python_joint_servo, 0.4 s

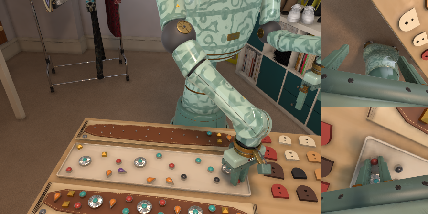R joints 57 21 -89 43 -125 68 9, 507 -248 20, 0 -1 -100, -1 -100 1, 17. L joints 14 -4 -9 93 46 -131 57, 408 172 101, 0 0 -100, 0 -100 0, 110. Torso joints 448. Base. Camera 845 -683 628, -73 39 -57, 48 88 -1
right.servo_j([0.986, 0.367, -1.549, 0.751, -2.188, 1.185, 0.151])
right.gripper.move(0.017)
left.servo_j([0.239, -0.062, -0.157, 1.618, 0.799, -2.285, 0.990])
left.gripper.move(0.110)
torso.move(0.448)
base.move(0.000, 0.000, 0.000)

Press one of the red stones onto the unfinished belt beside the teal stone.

right.servo_j([1.002, 0.403, -1.557, 0.823, -2.201, 1.207, 0.185])
right.gripper.move(0.000)
